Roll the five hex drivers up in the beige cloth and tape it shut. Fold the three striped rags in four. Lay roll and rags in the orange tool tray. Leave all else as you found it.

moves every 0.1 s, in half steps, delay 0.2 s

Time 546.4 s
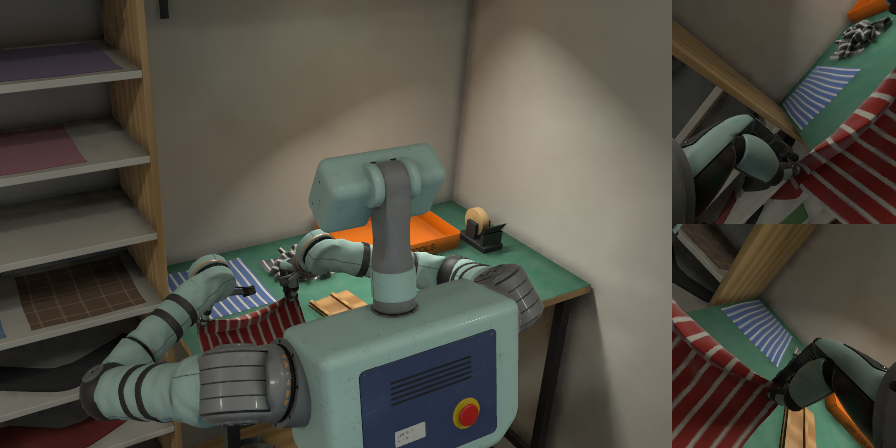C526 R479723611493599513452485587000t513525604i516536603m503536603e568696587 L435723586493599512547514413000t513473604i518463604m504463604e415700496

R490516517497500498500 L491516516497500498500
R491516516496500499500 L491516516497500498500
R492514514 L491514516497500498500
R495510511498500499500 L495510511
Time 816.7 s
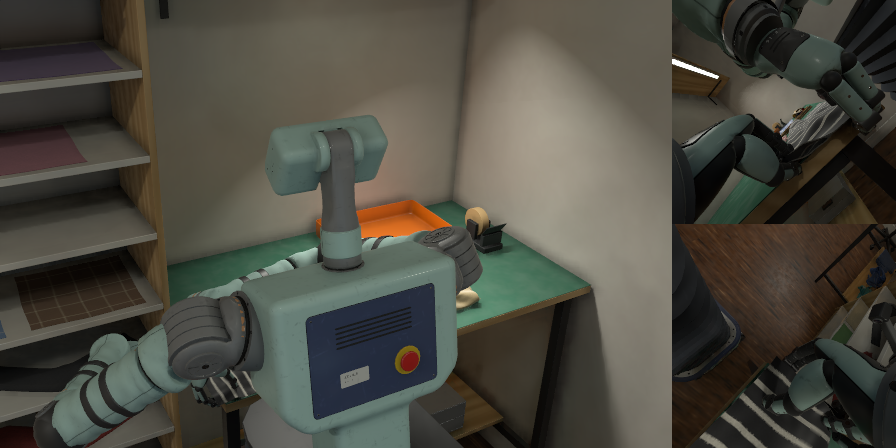C526 R450753563550582527428557461035t513515604i518563605m504563605e506693598 L437752583554579530431562463000t513475604i518462604m504463605e395716493

L497500498
L493498495
L490498493
L493498493
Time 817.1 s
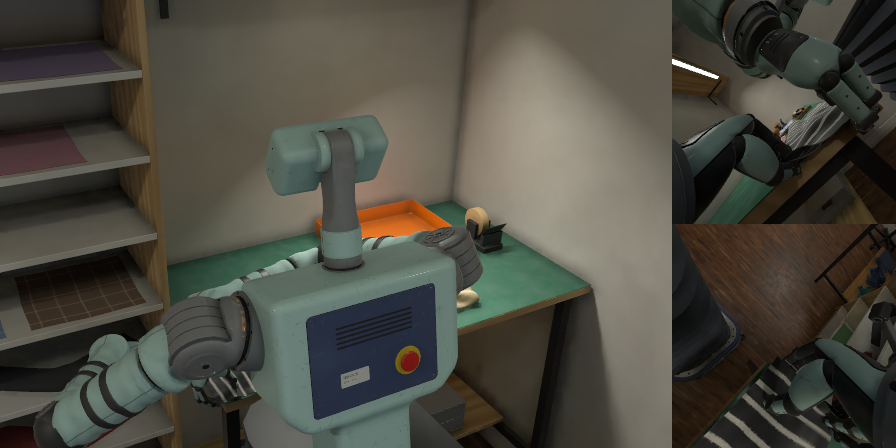C526 R450753563550582527428557461035t513515604i518563605m504563605e506693598 L436752582554579530431562463000t513474604i517462604m503463605e395716492

L495498494
L493496495498500499500
L492496494
L495496494
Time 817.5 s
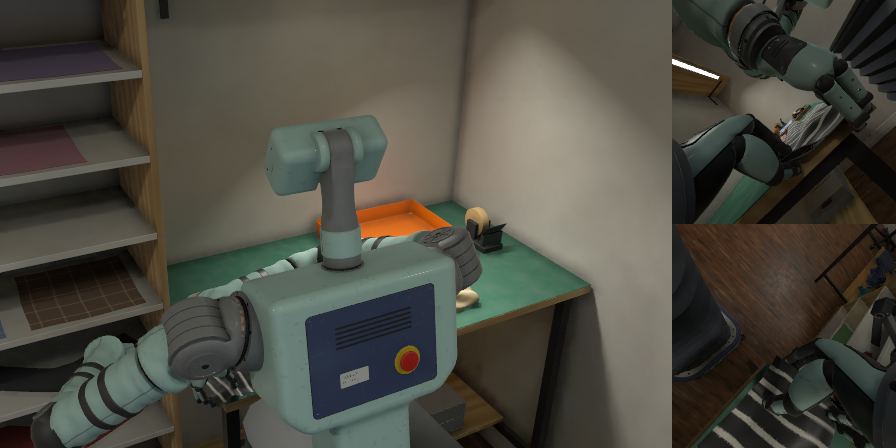C526 R450753563550582527428557461035t513515604i518563605m504563605e506693599 L434752581554579529431562462000t513474604i517462604m503463604e395715491

hold
hold
R503494500
R503490500
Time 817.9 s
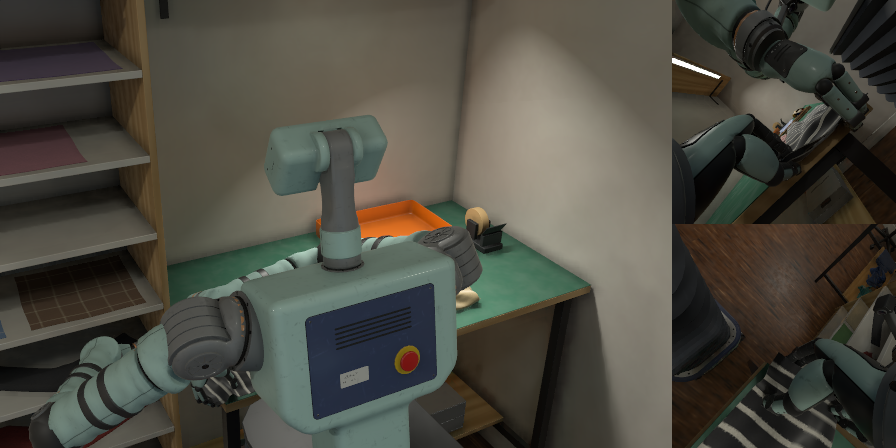C526 R450753563550582527428557461035t513515604i518563605m504563605e506693599 L433752580554579529431562462000t513474604i517462604m503463604e394715491

R501488498
R501488498
R501488498
R503490500
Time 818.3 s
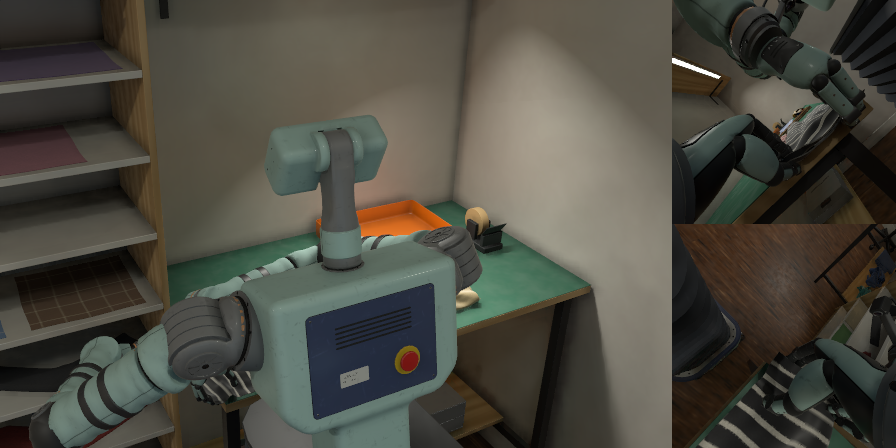C526 R450751563550582527428557461035t513515604i518563605m504563605e505692599 L433752580554579529431562462000t513474604i517462604m503463604e394715491

R503492500
hold
hold
hold
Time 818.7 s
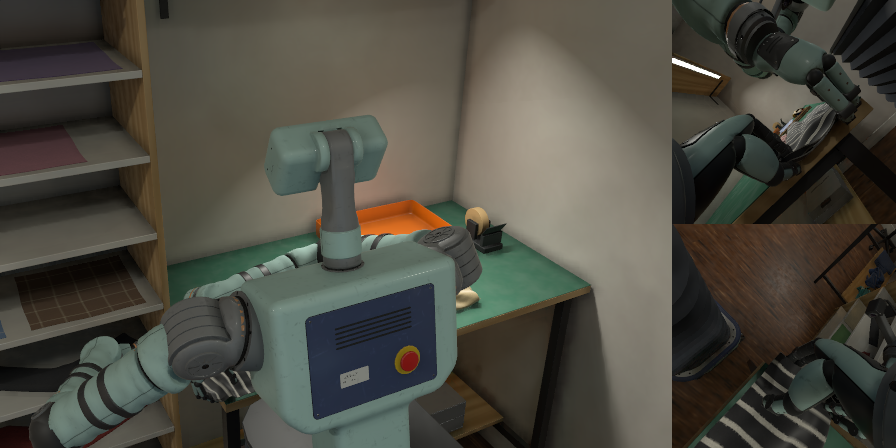C526 R449750563550582527428557461035t513515604i518563605m504563605e505691599 L433752580554579529431562462000t513474604i517462604m503463604e394715491

Rt500505500i500495500m500495500
hold
Ri500495500m500495500
Rt500504500i500495500m500495500
Rt500504500i500495500m500495500
Rt500504500i500495500m500500499
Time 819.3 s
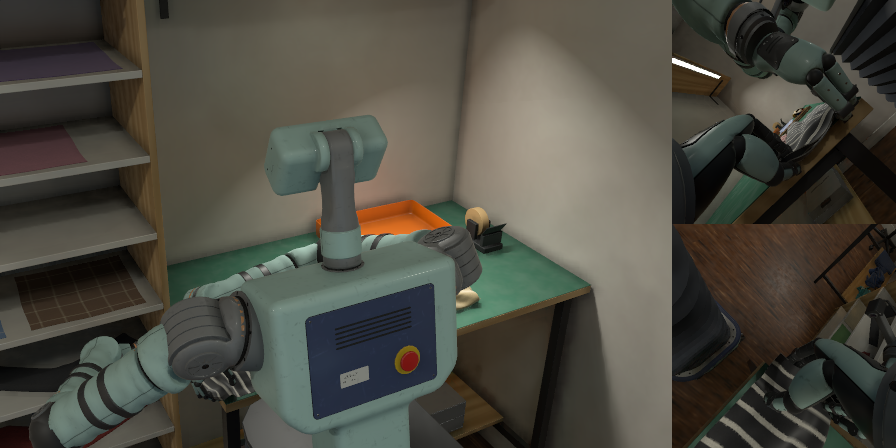C526 R449750563550582527428557461026t513520605i518558605m504558605e505691599 L433752580554579529431562462000t513474604i517462604m503463604e394715491

Rt500504500i500495500m500500499
Rt500504500i500499500
Rt500505500
Rt500505500
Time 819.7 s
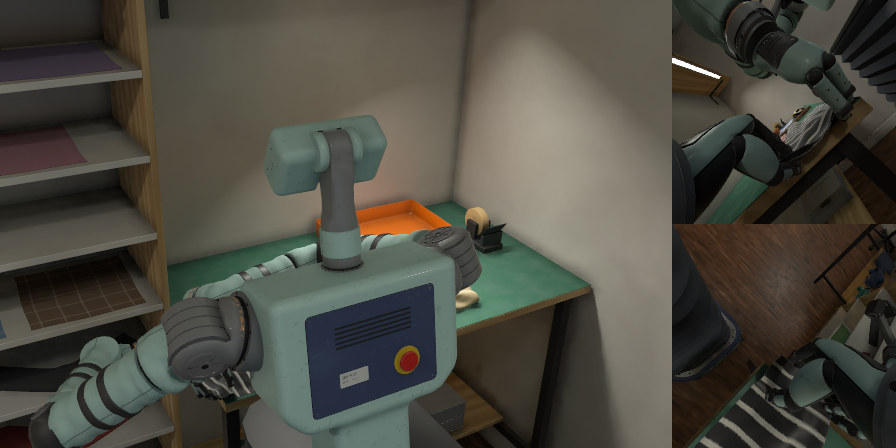C526 R449750563550582527428557461019t513524605i518554606m504558605e505691599 L433752580554579529431562462000t513474604i517462604m503463604e394715491

Rt500505500
Rt500505500
Rt500505500
Rt500505500
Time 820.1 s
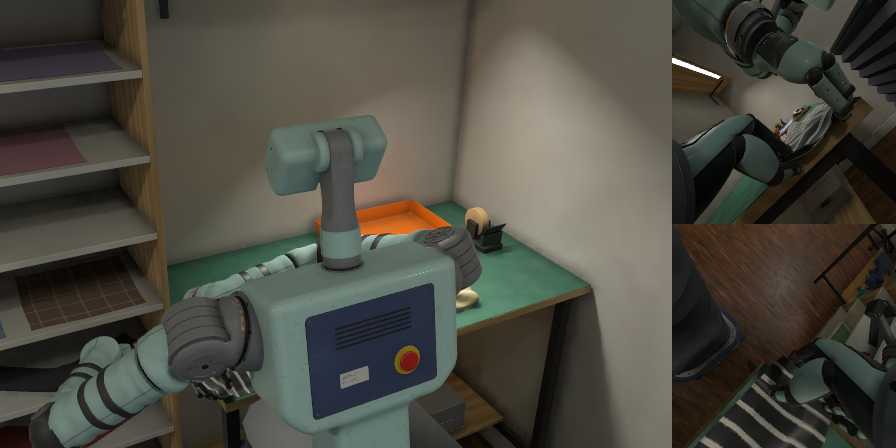C526 R449750563550582527428557461014t513530605i518555606m504558605e505691599 L433752580554579529431562462000t513474604i517462604m503463604e394715491

Rt499505500
Rt499505500
Rt500506499
Ri500495499m500499500
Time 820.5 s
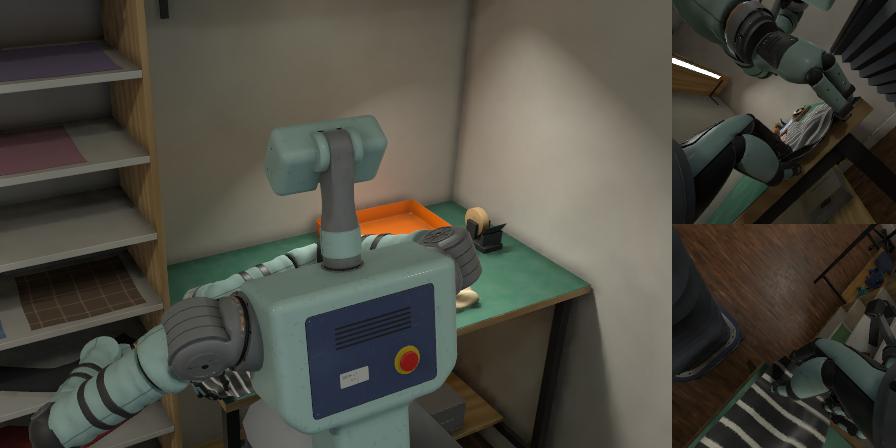C526 R449750563550582527428557461008t513536605i518555606m504558605e505691599 L433752580554579529431562462000t513474604i517462604m503463604e394715491

Rt501506497i500493498m500498500
hold
R503498500
R503498500
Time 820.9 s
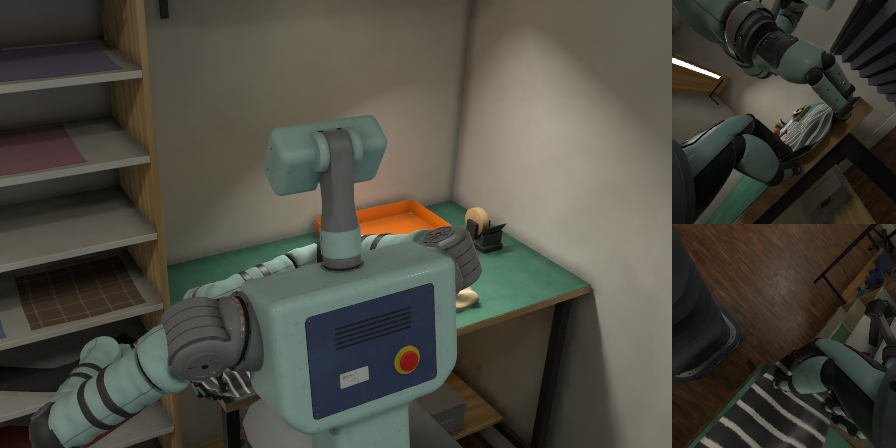C526 R449750563550582527428557461001t513542603i518554606m504556605e505691599 L433752580555579529431562462000t513474604i517462604m503463604e394715491

R501498498
R500500497
hold
R500498497
R500498497t500504499i499494499m500499500
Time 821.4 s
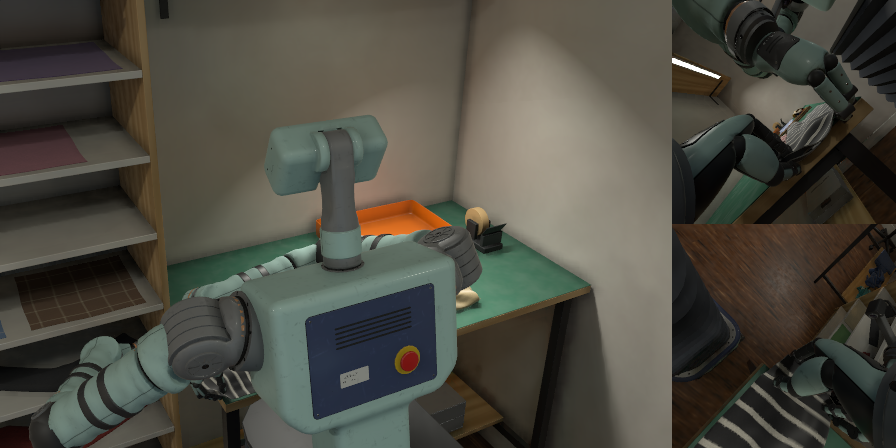C526 R449751563550582527428557461001t513541603i518553605m504556605e505692598 L433752580554579529431562462000t513474604i517462604m503463604e394715491

R500498497t501505498i499493498
R500498497t501507498
R500498497t501508497i500492497m500498499
R500500497t501509496i500491497
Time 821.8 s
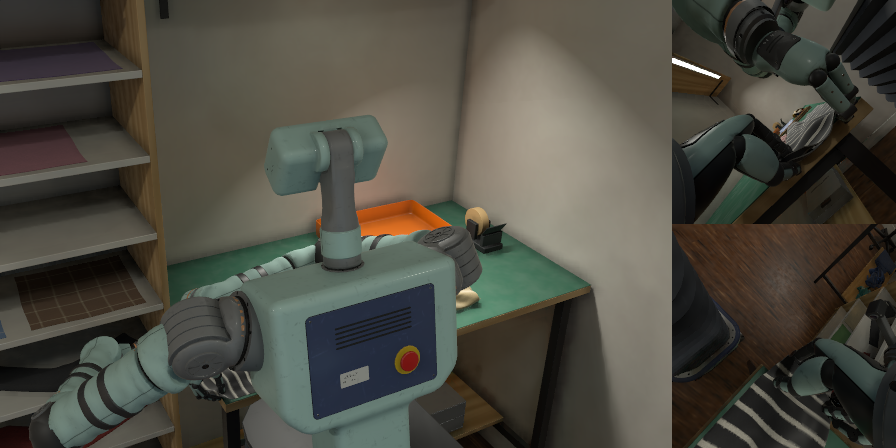C526 R448751562551582527428558461000t513541603i517552605m504555605e504692598 L433752580554579529431562462000t513474604i517462604m503463604e394715491

R498500499t501510496i500490497m500498499
R498498499t501511495i499489496
R500498497t502512495m500498499
R500500497i499488496
